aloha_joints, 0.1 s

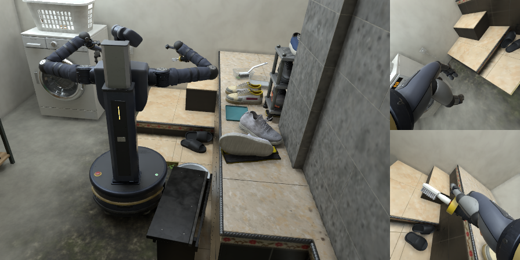R joints 86 73 -65 121 54 -92 65, 520 -376 833, 17 -11 -98, 89 -41 20, 0, tips 66 96 78, 21 45 90, 5 41 84, -11 40 79, -29 45 71. L joints 78 63 -50 117 85 -85 21, 490 240 835, 0 0 -100, -87 49 0, 50, tips 15 -14 124, 23 -79 125, 6 -79 125, -10 -40 66, -22 -39 60. Torso joints 400. Base. Camera -1592 -301 1564, 85 -7 -53, -5 -100 6
[1.364, 1.101, -0.870, 2.039, 1.475, -1.476, 0.375, 0.52, 0.015, -0.014, 0.124, 0.023, -0.079, 0.125, 0.006, -0.079, 0.125, -0.010, -0.040, 0.066, -0.022, -0.039, 0.060, 1.509, 1.279, -1.139, 2.119, 0.939, -1.610, 1.129, 0.00, 0.066, 0.096, 0.078, 0.021, 0.045, 0.090, 0.005, 0.041, 0.084, -0.011, 0.040, 0.079, -0.029, 0.045, 0.071, 0.400, 0.000, 0.000, 0.000]

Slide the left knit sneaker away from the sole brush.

[1.363, 1.102, -0.869, 2.040, 1.475, -1.476, 0.375, 0.52, 0.015, -0.015, 0.124, 0.023, -0.079, 0.125, 0.006, -0.079, 0.125, -0.010, -0.040, 0.066, -0.021, -0.039, 0.059, 1.510, 1.279, -1.138, 2.120, 0.940, -1.612, 1.129, 0.00, 0.064, 0.095, 0.080, 0.021, 0.044, 0.085, 0.005, 0.040, 0.078, -0.011, 0.039, 0.074, -0.029, 0.045, 0.070, 0.400, -0.006, 0.000, -0.016]
